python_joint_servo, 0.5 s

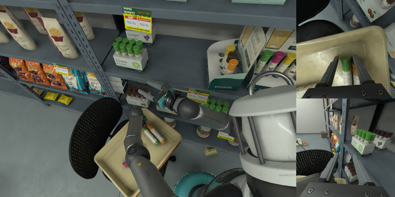R joints 33 9 -42 119 -5 -71 -148, 512 52 1017, 90 33 -27, 34 -94 0, 47. L joints 58 11 -84 34 -110 58 39, 520 127 639, 11 -3 -99, 22 -97 5, 47. Torso joints 201. Camera 105 174 1600, 51 -15 -85, -46 -88 -11
right.servo_j([0.583, 0.156, -0.741, 2.084, -0.090, -1.246, -2.578])
right.gripper.move(0.047)
left.servo_j([1.014, 0.200, -1.465, 0.596, -1.913, 1.010, 0.676])
left.gripper.move(0.047)
torso.move(0.201)

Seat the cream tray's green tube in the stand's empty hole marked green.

right.servo_j([0.582, 0.156, -0.742, 2.084, -0.090, -1.245, -2.578])
left.servo_j([1.012, 0.202, -1.466, 0.599, -1.915, 1.008, 0.678])
left.gripper.move(0.038)
